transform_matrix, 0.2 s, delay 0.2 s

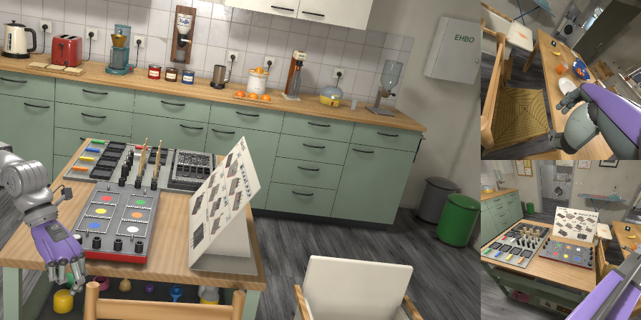R 513 -562 963, 3 -3 -100, 60 -80 4, 40, tips 15 20 122, 24 74 123, 7 75 123, -9 31 78, -18 32 70. Base. Camera 496 -1395 1580, 36 87 -34, 93 -33 17
matrix: 0.797 0.604 0.030 0.513 0.604 -0.796 -0.034 -0.562 0.003 0.045 -0.999 0.963; gripper: 0.040; thumb: 0.015 0.020 0.122; index: 0.024 0.074 0.123; middle: 0.007 0.075 0.123; ring: -0.009 0.031 0.078; little: -0.018 0.032 0.070
base: 0.000 0.000 0.000

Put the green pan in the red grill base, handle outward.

matrix: 0.467 0.884 0.029 0.537 0.884 -0.467 -0.012 -0.462 0.003 0.031 -1.000 0.963; gripper: 0.030; thumb: 0.015 0.025 0.122; index: 0.024 0.069 0.123; middle: 0.007 0.070 0.123; little: -0.018 0.033 0.070
